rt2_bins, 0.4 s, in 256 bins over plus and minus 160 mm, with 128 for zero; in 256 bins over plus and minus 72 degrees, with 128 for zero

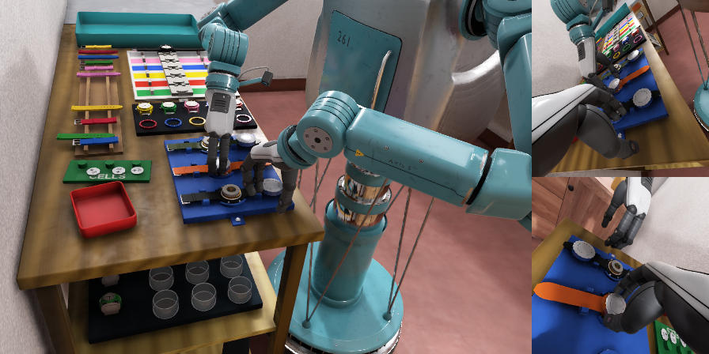R 415 -30 837, 0 -1 -100, 59 81 -1, 38, tips 16 20 124, 24 73 125, 6 74 125. L 402 129 858, 0 0 -100, -19 98 0, 50, tips 15 -14 125, 24 -79 125, 6 -79 126. Base. Camera 735 593 1297, -47 -67 -57, -86 51 11

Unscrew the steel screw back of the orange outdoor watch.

0 128 127 128 128 128 211 197 128 132 127 128 125 127 128 126 127 128 128 128 128 128 128 123 128 128 128 128 128 128 128 128 128 128 128 128
